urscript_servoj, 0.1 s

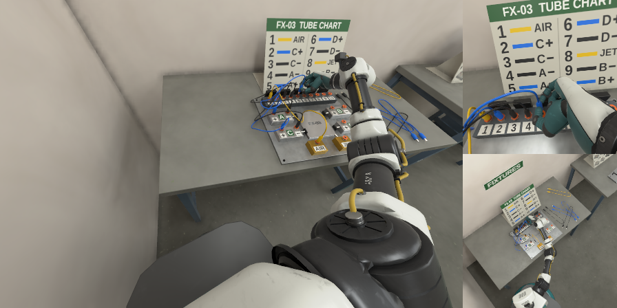R joints 42 64 61 83 -62 18, 559 -635 77, 37 54 -76, 83 -56 0, 2, tips 18 34 107, 18 57 109, 7 45 63, -10 43 56, -22 42 51. Torso joints 208. Base. Head -27 48. Camera 142 -42 486, 46 -30 -84, -45 -89 7
servoj([0.7273, 1.1146, 1.0614, 1.4404, -1.0824, 0.3124])
rq_move(249)
set_thumb([0.018, 0.034, 0.107])
set_index([0.018, 0.057, 0.109])
set_middle([0.007, 0.045, 0.063])
set_ring([-0.010, 0.043, 0.056])
set_little([-0.022, 0.042, 0.051])
set_torso([0.208])
set_base([0.000, 0.000, 0.0000])
set_head([-0.4686, 0.8381])

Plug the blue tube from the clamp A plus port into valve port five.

servoj([0.7277, 1.1120, 1.0554, 1.4402, -1.0825, 0.3070])
rq_move(255)
set_thumb([0.019, 0.042, 0.103])
set_index([0.019, 0.050, 0.105])
set_middle([0.007, 0.045, 0.062])
set_ring([-0.010, 0.043, 0.055])
set_base([0.000, 0.000, 0.0001])
